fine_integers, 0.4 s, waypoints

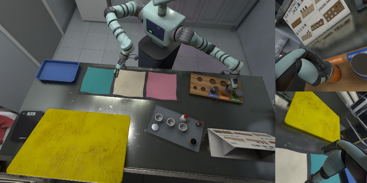R 556 57 195, 0 0 -100, 100 0 0, 81, tips 13 -10 103, 18 89 104, 3 90 105. L 46 719 83, -1 0 -100, -45 -89 0, 10, tips 13 -28 102, 18 -47 102, 3 -53 103. Base. Camera 906 530 1055, -33 -29 -90, -68 73 1
55608,5684,19476,-22190,-22187,-31,8060,1259,-1032,10330,1784,8897,10428,338,8962,10529,4580,71930,8282,30541,-7233,-142,993,1253,-2773,10182,1766,-4749,10218,328,-5304,10299,0,0,0

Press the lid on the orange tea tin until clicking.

55707,6089,19432,-22208,-22207,25,8060,1258,-1031,10331,1784,8896,10429,337,8961,10529,4803,72313,6937,30582,-7230,-105,3334,1268,-1462,10610,1750,-6204,10603,333,-6054,10564,10,23,-5
